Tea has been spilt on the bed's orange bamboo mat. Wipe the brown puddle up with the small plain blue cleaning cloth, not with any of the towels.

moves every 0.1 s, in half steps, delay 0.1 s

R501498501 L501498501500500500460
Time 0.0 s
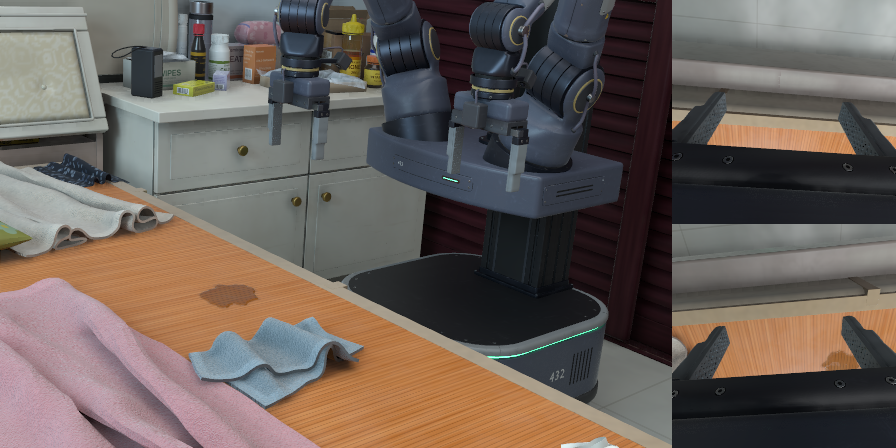C516 R492585660500600500565500424110e509484724 L566581613500600500565500424110e612473652

R500498506 L491502494499500501460
R496498513 L477508480497498503460
R492496520 L462516465494498506500
R489494526 L447524451492498509500
R488494530 L437528441490496510462
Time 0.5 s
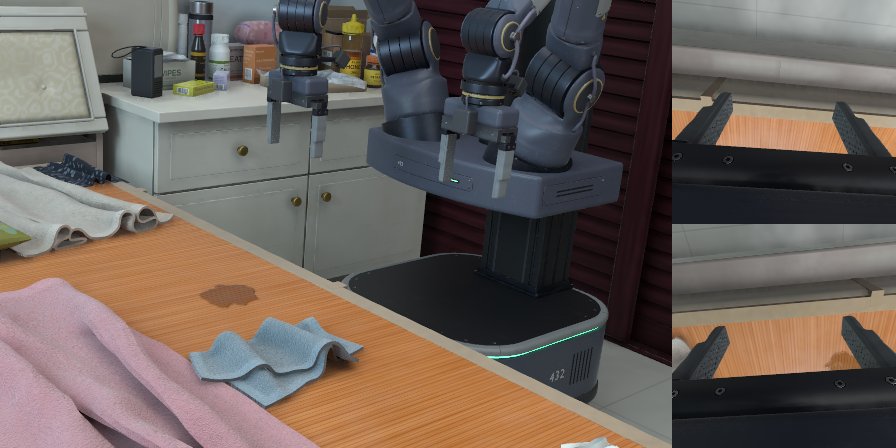C516 R491585663500600500565500424110e509483726 L560584608497600498566500425091e608474649

R488494533 L432530436489496511500
R488494535 L427532431487496510500
R488494535 L427532431487496510500
R488494535 L426530433489496511500
R486494534 L429530433487496513500
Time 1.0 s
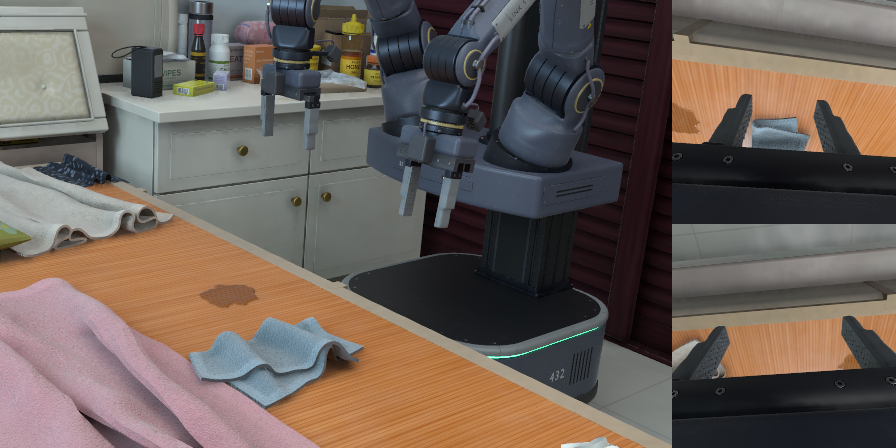C516 R488583672500600500565500424110e508480733 L541593589488599488568499427060e593483638

R486494534 L429530433487496513500
R488494535 L427530431489496511500
R488494535 L427530431489496511500
R486494534 L429530433487496510500
R486492534 L427530431487494510500
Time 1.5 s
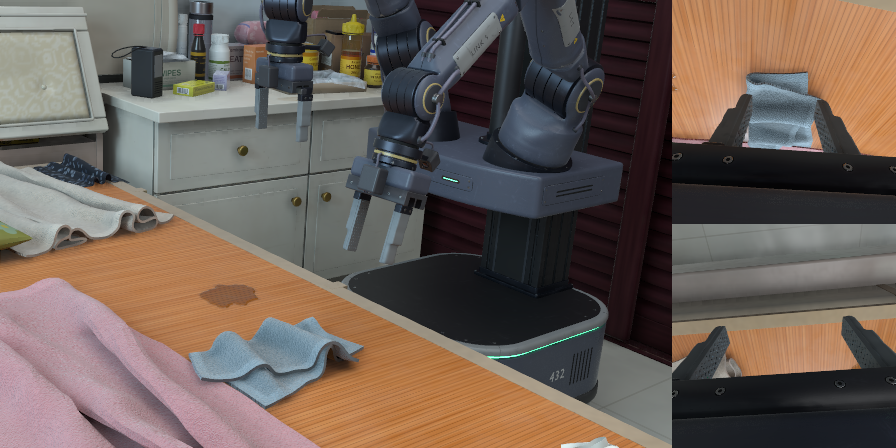C516 R484582681500600500565500424110e508478740 L520602571479595478571499430060e579497629

R488492535 L427532431487494513500
R488494535 L433538434487496513500
R488494535 L434546436489496511500
R489494531 L440548444490496510500
R489496528 L453550454493498507500
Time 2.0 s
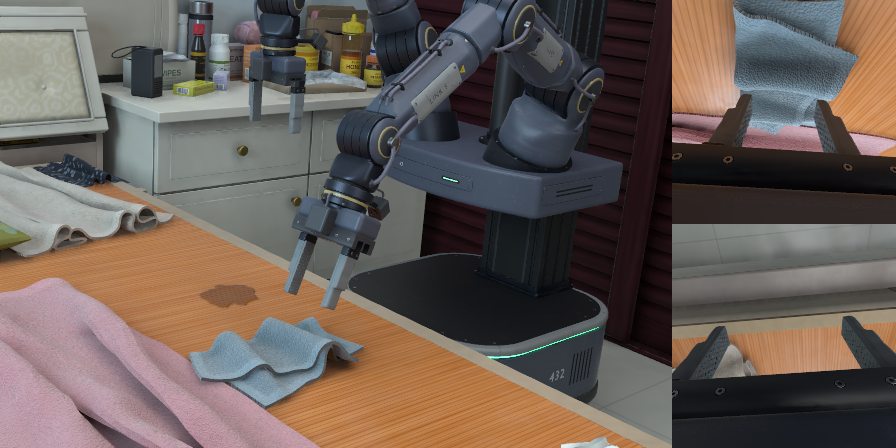C516 R481581690500600500565500424110e508476747 L501613553471590468574500433060e567519622

R492496523 L464544465
R494496517 L477534478496500501500
R497496511 L486520489
hold
hold
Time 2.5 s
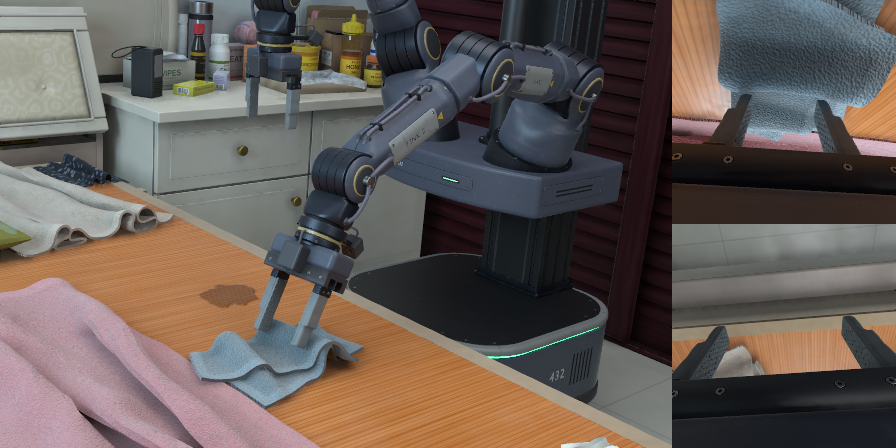C516 R479580695500600500565500424110e508475751 L494623547469588465574499433060e561538620

hold
hold
hold
L501496501
hold
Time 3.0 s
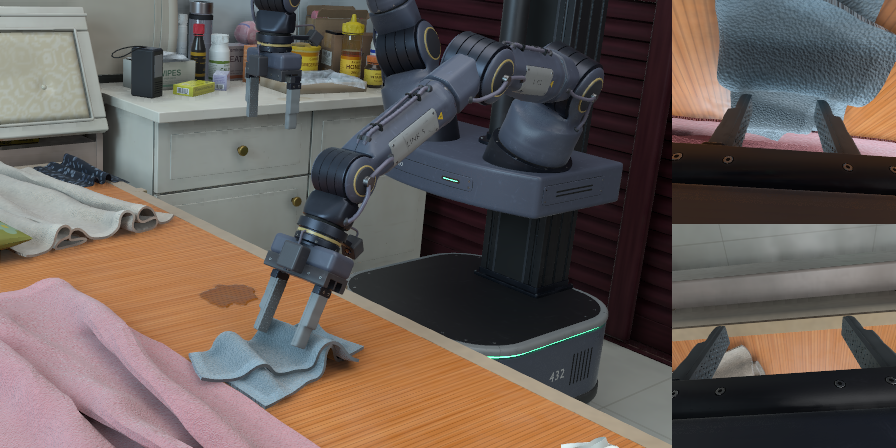C516 R479580695500600500565500424110e508475751 L494623547469588465574499433060e561538620

hold
R500498503
L501500501
L501504501
L501510501
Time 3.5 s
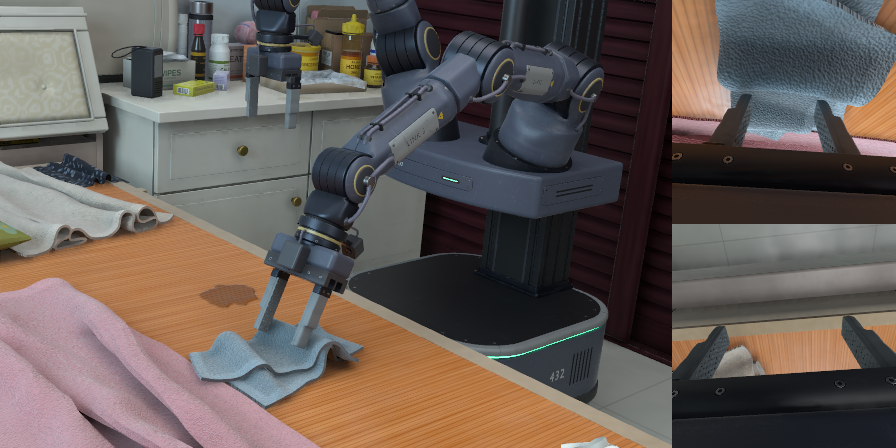C516 R479580695500600500565500424110e508475751 L494623547469588465574499433060e561538620

L501510501
L500508500
L500508500
L501510501
L501510501
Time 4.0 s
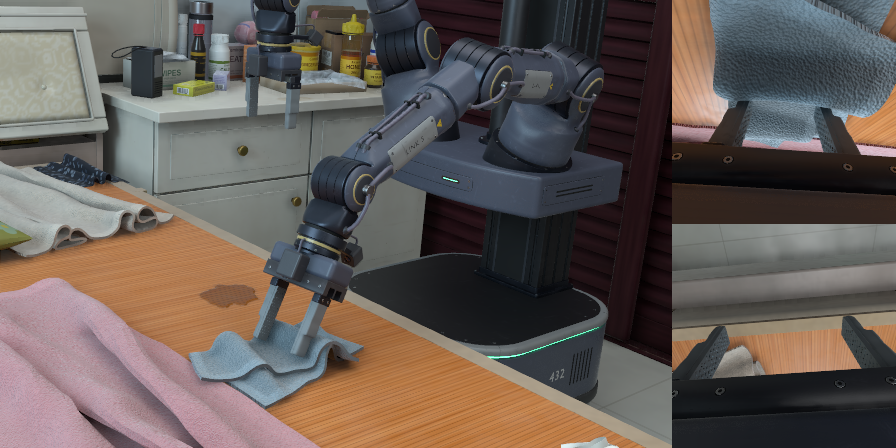C516 R479580695500600500565500424110e508475751 L494626547469588465574499433060e561541620

L501510501
L501510501
L501510501
L501512501
L501498501
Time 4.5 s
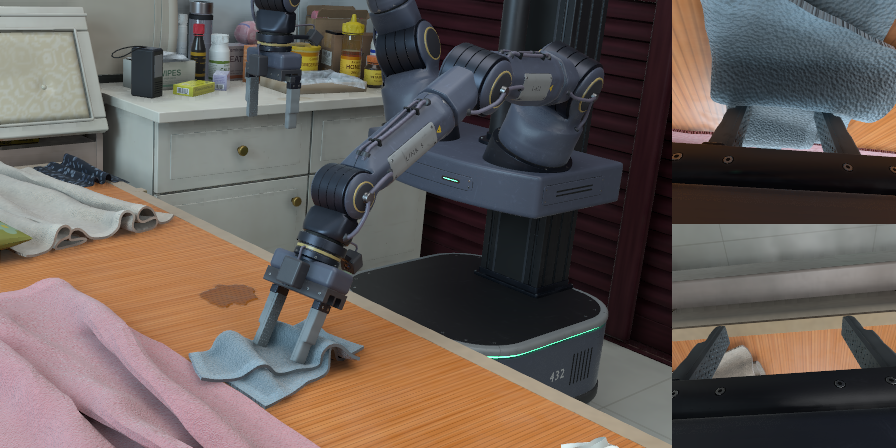C516 R479580695500600500565500424110e508475751 L494628547469588464574500433060e560543619

hold
hold
hold
hold
hold
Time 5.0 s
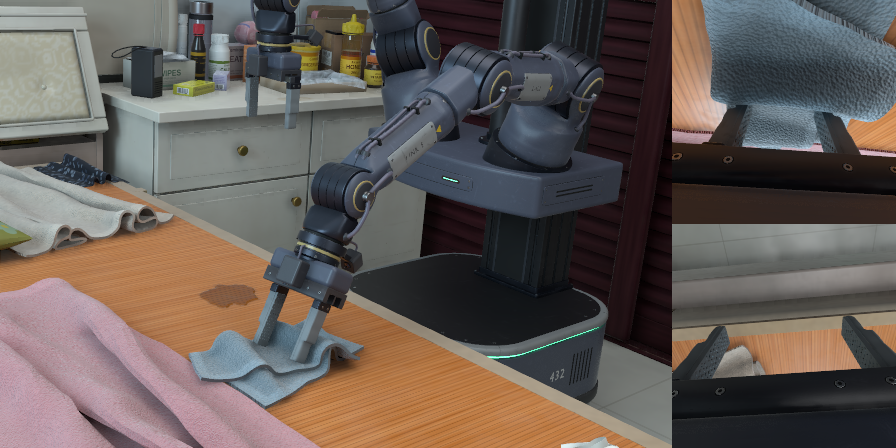C516 R479580695500600500565500424110e508475751 L494628547469588465575500433060e560543619

L501500501500500500490
L503502503500500500490
L503504506500500500490
L504504507500500500490
L506504508501500499490
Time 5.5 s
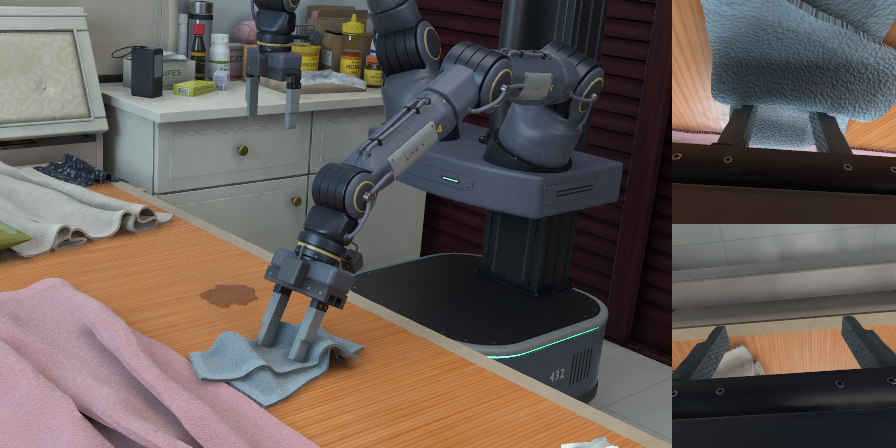C516 R479580695500600500565500424110e508475751 L494628547468588464575500433050e561542619

L507506507501500499490
L506506506501500499490
L506506506501500499490
L506506508501500499490
L506506508500500500490
